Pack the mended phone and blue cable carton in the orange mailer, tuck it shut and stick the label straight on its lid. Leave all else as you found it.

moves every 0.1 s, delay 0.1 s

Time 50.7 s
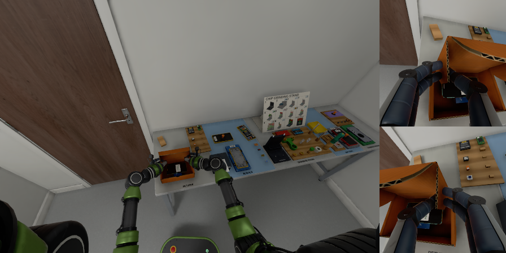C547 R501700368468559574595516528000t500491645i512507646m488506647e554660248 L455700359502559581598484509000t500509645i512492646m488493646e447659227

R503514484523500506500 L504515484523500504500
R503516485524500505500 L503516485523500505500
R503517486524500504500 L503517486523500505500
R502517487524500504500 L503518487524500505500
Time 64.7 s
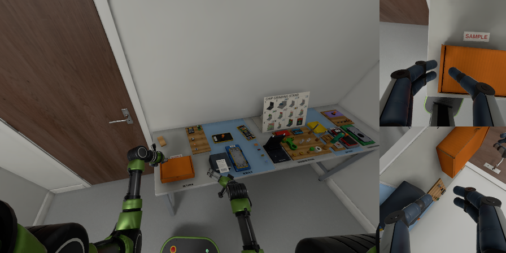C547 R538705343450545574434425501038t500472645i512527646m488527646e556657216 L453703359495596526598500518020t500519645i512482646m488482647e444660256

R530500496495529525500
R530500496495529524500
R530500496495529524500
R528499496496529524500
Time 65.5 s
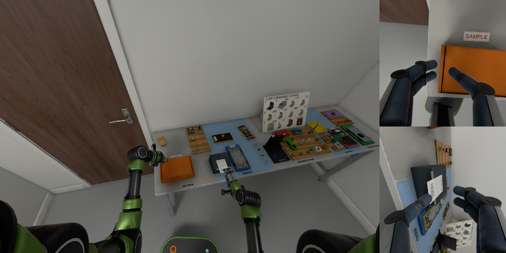C547 R556705341481535592491406533038t500472645i512527646m488527646e551656212 L453703359495596526598500518020t500519645i512482646m488482647e444660256

hold
hold
R500508505t500503500i500497500m500497500
R500517510t500505500i500495500m500495500
R500525517
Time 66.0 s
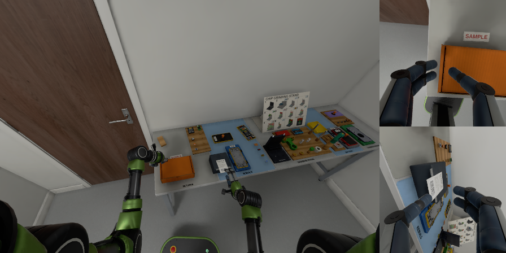C547 R557706342482535592493406534037t500472645i512527646m488527646e550656212 L453703359495596526598500518020t500519645i512482646m488482647e444660256

R500527520t500505500i500495500m500495500
R499522520t500505500i500495500m500495500
R498514517t500505500i500495500m500495500
R498506511t500505500i500495500m500495500
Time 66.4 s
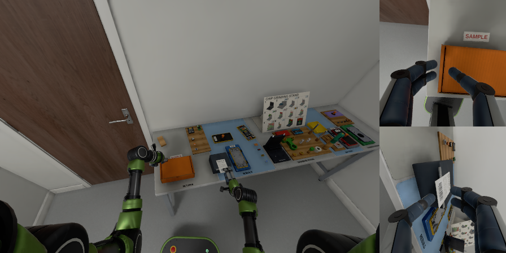C547 R557715348482535592493406534025t500479645i512521646m488521646e552658220 L453703359495596526598500518020t500519645i512482646m488482647e444660256

R499502505t500505500i500495500m500495500
Rt500505500i500495500m500495500
Rt500505500i500495500m500495500
Rt500505500i500495500m500495500
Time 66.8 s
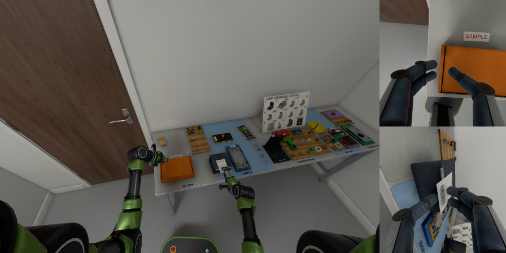C547 R557716351482535592493406534013t500485645i512515647m488515646e553659223 L453703359495596526598500518020t500519645i512482646m488482647e444660256

Rt500505500i500495500m500495500
Rt500505500i500495500m500495500
Rt500505500i500495500m500495500
Rt500504500i500495500m500495500
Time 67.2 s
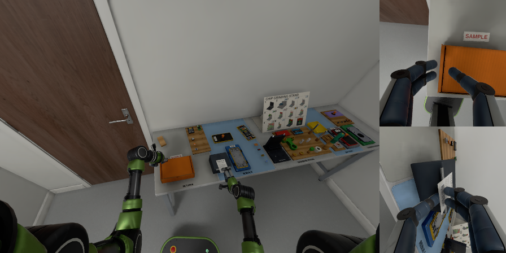C547 R557717351482535592493406534001t500491645i512509647m488509647e553659223 L453703359495596526598500518020t500519645i512482646m488482647e444660256

Rt500502499i500498499m500499499
Rt500505497i500496498m500497498
R500498499t500506496i500496497m500496497
R500491499t500506497i500494497m500494498
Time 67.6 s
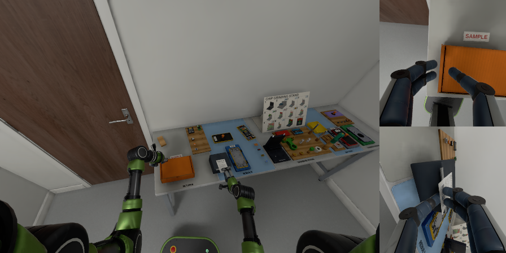C547 R557716352482535592493406534000t500492645i512508647m488508647e553659223 L453703359495596526598500518020t500519645i512482646m488482647e444660256

R500483498
R500476497
R500472497i500495498
R498469498
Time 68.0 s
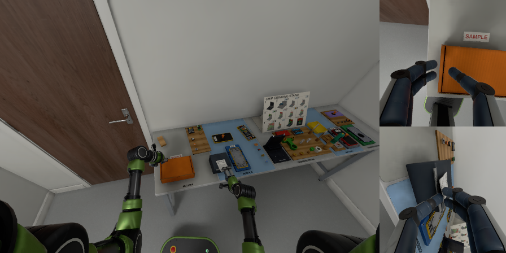C548 R557712351482535592493406534000t500493644i512507646m488507646e553659222 L453703359495596526598500518020t500519645i512482646m488482647e444660255

R493469498
R475474499
R455482499499500500500
R440490499
